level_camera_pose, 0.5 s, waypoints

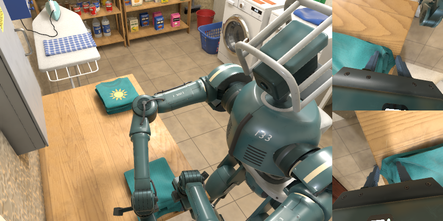R -77 910 415, -3 98 20, -39 -19 90, 47. L 51 909 477, -12 98 17, 40 21 -89, 47. Base. Camera 928, 0 68 74, 100 0 0
R481727354497598520461481590047 L513727369488598517540521411047 B500500500

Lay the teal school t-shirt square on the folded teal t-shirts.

R481728354497598520461480590044 L513728370488598517540521411044
